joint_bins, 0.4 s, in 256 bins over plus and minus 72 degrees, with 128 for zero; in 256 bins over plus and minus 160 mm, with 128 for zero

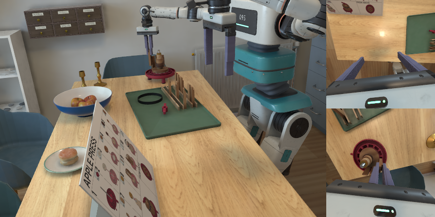R joints 71 76 -60 45 -101 96 -89, 379 -715 176, 0 1 -100, 83 -56 -1, 12. L joints 117 60 -90 101 108 -110 44, 420 319 356, 0 0 -100, 0 -100 0, 128. Torso joints 376. Base. Camera 863 1198 640, -25 -88 -40, -95 30 -6

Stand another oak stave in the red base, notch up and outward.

120 128 129 129 131 121 129 0 128 128 128 128 128 128 128 255 128 128 128 128
